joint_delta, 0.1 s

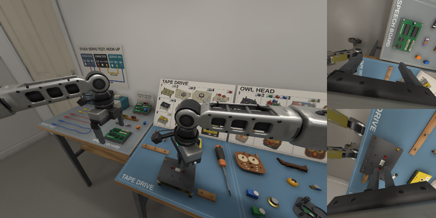R joints 95 8 -95 97 93 -85 142, 374 42 80, 1 0 -100, 80 60 1, 15. L joints 107 72 -100 110 97 -94 -53, 394 339 132, 0 0 -100, 100 -2 0, 102. Torso joints 356. Base. Camera 126 28 435, 83 27 -49, 31 -95 0

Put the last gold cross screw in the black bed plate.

R511576491586506507329504 L501499501500500498501500 T499
